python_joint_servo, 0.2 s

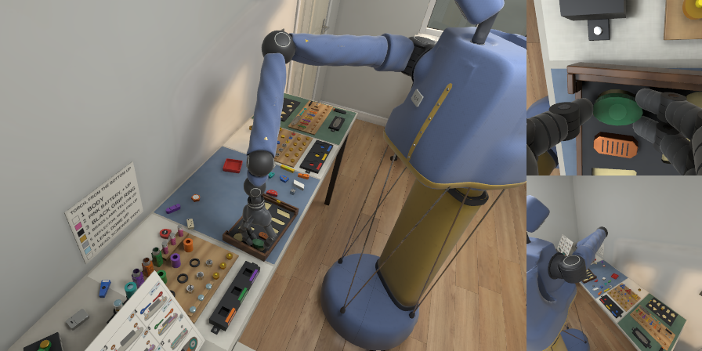R joints 96 4 -129 86 -47 14 -144, 739 111 866, -10 10 -99, 74 -66 -14, 41, tips 0 -32 177, 15 31 178, -15 31 178. Torso joints 842. Base. Camera 972 944 1901, -20 -75 -63, -98 20 7
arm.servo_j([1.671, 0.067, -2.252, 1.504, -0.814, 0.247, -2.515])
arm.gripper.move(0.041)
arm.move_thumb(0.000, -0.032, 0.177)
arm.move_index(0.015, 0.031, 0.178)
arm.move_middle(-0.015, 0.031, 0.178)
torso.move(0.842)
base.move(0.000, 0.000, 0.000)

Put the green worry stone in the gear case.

arm.servo_j([1.665, 0.066, -2.255, 1.501, -0.811, 0.244, -2.517])
arm.gripper.move(0.026)
arm.move_thumb(0.000, -0.027, 0.175)
arm.move_index(0.015, 0.027, 0.177)
arm.move_middle(-0.015, 0.027, 0.177)
